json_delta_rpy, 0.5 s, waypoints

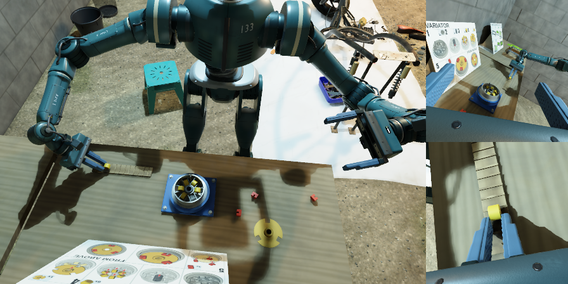R 441 -397 875, 1 60 -80, 100 -1 1, 14. L 485 290 1186, 28 -96 -7, -94 -28 18, 110. Base. Camera 858 13 1703, -55 -3 -83, -9 100 2

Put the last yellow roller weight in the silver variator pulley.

{"right": {"position": {"x": 9.5, "y": 40.3, "z": 68.7}, "rotation": {"roll": -9.2, "pitch": -0.4, "yaw": -11.7}, "grip": 0.08}, "left": {"position": {"x": -0.1, "y": 0.1, "z": 0.1}}}
